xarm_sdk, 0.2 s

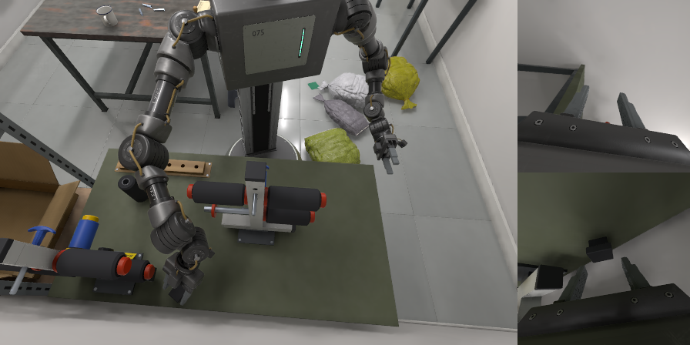R 722 -465 53, 44 -51 -74, 76 65 0, 62. L 480 385 57, 95 -28 14, -16 -5 99, 52. Base. Camera 794 -220 884, -44 11 -89, 23 97 0
right.set_servo_cartesian([722.1, -465.3, 53.4, -180.0, 42.0, 130.9])
right.set_gripper_position(481)
left.set_servo_cartesian([479.9, 384.6, 56.7, 81.9, -5.4, 74.4])
left.set_gripper_position(403)
base.move(0.0, 0.0, 0.0)

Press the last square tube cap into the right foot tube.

right.set_servo_cartesian([721.2, -465.5, 35.8, -180.0, 42.0, 131.0])
left.set_servo_cartesian([479.9, 384.5, 56.7, 81.9, -5.4, 74.4])
